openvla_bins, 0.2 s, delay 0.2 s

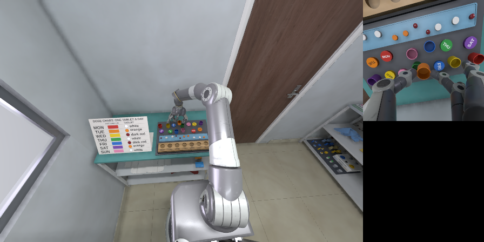R -19 1 1076, 1 65 76, -98 -15 13, 31, tips 0 -28 175, 30 100 174, 0 26 178, -30 100 174. Base. Camera 921, 0 -65 -76

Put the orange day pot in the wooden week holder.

114 156 104 128 128 128 28 128 128 128 128 127 128 128 128 128 128 127 128 128 128 128
